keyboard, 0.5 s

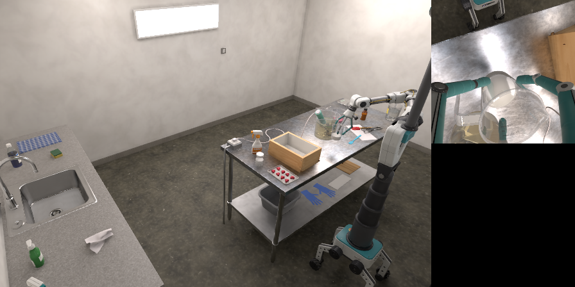R 1018 1165 2054, -30 95 -8, -93 -27 24, 76, tips 0 -32 200, 31 16 200, -58 32 200. Base. Camera 2236, 0 53 85, 100 0 0

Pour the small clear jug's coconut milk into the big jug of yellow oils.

> a4 r123 w32 i4 q30 l6 x15
